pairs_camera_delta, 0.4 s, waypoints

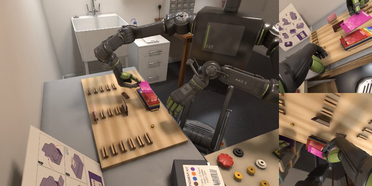R -8 -50 899, 95 23 22, -31 78 54, 0, tips 15 40 124, 23 54 125, 6 53 125, -10 43 55, -22 42 51. L 160 67 809, -6 72 69, 91 -24 33, 35, tips 15 -22 125, 21 -71 125, 4 -72 126, -12 -73 122, -27 -75 109. Base. Camera 618, 0 -81 -59

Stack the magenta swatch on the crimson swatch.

R: position x=+30 y=+26 z=-1 rotation rx=+4.3 ry=+6.9 rz=-7.9 thumb thumb_x=+1 thumb_y=+15 thumb_z=-5 index index_x=-1 index_y=-6 index_z=-2 middle middle_x=-1 middle_y=-7 middle_z=-4 ring ring_x=+0 ring_y=+0 ring_z=+0 little little_x=+0 little_y=+0 little_z=+0 | L: position x=+0 y=+0 z=+0 grip=+1 thumb thumb_x=+0 thumb_y=+0 thumb_z=+0 index index_x=+0 index_y=+0 index_z=+0 middle middle_x=+0 middle_y=+0 middle_z=+0 ring ring_x=+0 ring_y=+0 ring_z=+0 little little_x=+0 little_y=+0 little_z=+0 | base forward=+0 left=+0 turn_left=+0.0
